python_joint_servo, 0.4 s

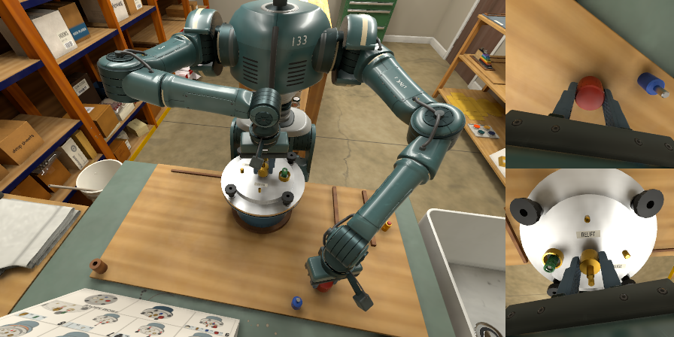R joints 98 15 -97 107 -78 84 81, 341 4 200, -11 -2 -99, 16 -99 0, 29. L joints 84 27 -113 67 -85 65 -120, 553 194 35, 0 1 -100, 33 -94 -1, 40. Torso joints 480. Base. Camera 774 51 676, -67 -12 -74, -16 99 -1
right.servo_j([1.703, 0.264, -1.697, 1.875, -1.365, 1.460, 1.421])
right.gripper.move(0.029)
left.servo_j([1.473, 0.468, -1.969, 1.172, -1.482, 1.136, -2.101])
left.gripper.move(0.040)
torso.move(0.480)
base.move(0.000, 0.000, 0.000)

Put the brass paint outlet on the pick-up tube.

right.servo_j([1.700, 0.265, -1.699, 1.874, -1.369, 1.458, 1.419])
right.gripper.move(0.044)
left.gripper.move(0.035)
